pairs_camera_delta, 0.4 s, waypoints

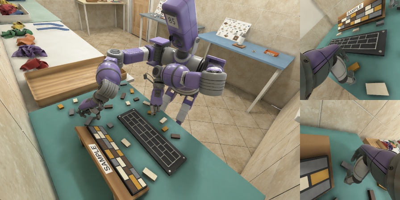R -301 94 736, -10 76 64, -98 -17 5, 20, tips 17 22 107, 17 71 108, 6 44 74, -10 40 66. L 15 64 835, -10 76 64, 7 -64 77, 20, tips 16 -23 107, 17 -71 108, 6 -44 74, -10 -40 66. Base. Camera 605, 10 -76 -64

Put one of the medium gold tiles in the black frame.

R: grip=+1 thumb thumb_x=+0 thumb_y=+1 thumb_z=+0 index index_x=+0 index_y=+1 index_z=+0 middle middle_x=+0 middle_y=+0 middle_z=+0 ring ring_x=+0 ring_y=+0 ring_z=+0 | L: position x=-6 y=+21 z=+18 rotation rx=-0.2 ry=-0.7 rz=+0.0 grip=-1 thumb thumb_x=+0 thumb_y=+0 thumb_z=+0 index index_x=-1 index_y=-1 index_z=+0 middle middle_x=+0 middle_y=+0 middle_z=+0 ring ring_x=+0 ring_y=+0 ring_z=+0 | base forward=+0 left=+0 turn_left=+0.0
